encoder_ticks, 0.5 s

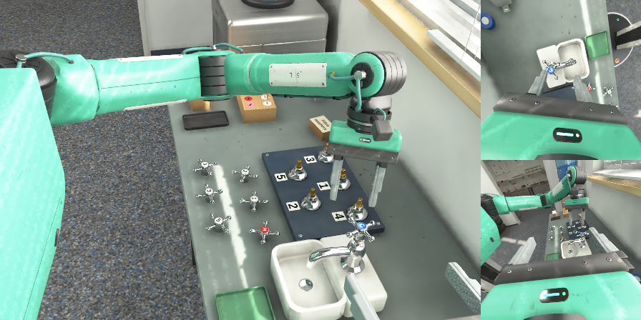R joints 50 36 -28 99 123 -74 134, 577 -112 359, -12 98 -17, 99 11 -4, 110. L joints 70 37 -56 93 -88 101 -55, 612 168 220, -11 -32 -94, -95 30 1, 54. Torso joints 626. Camera 369 -425 799, 6 77 -64, 100 -7 1
2622,2459,1730,3178,3447,1211,3573,110,2846,2471,1416,3104,1043,3200,1427,54,626

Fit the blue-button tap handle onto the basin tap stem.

2623,2458,1730,3177,3447,1211,3572,110,2830,2531,1476,3207,1137,3195,1488,54,626
